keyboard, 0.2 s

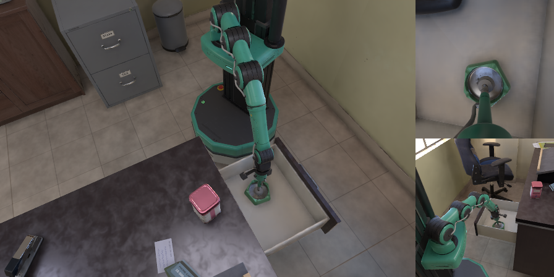R 140 1262 481, -2 98 -21, -50 17 85, 40. Camera 1670, -7 84 53, 100 8 0

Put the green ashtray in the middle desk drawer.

> f2 s2
